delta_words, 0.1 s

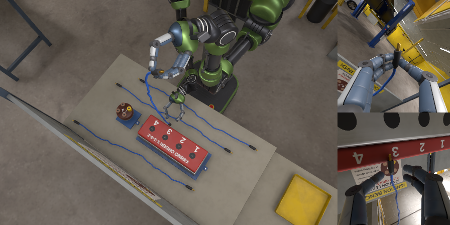R -59 1322 417, -25 13 -96, 96 -6 -26, 41, tips 0 -29 145, 12 29 146, -12 28 147. L -58 537 289, -57 1 -82, -59 -69 41, 8, tips 0 18 143, 12 -7 146, -12 -7 146. Base. Camera 2313, -6 95 32, 100 6 0

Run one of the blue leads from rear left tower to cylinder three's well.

R left 11 down 3 near 13 tipaway 2 tipright 1 close 9t500504500i500496500m500496500 L right 0 close 8t500472486i500525485m500525485 B500500500
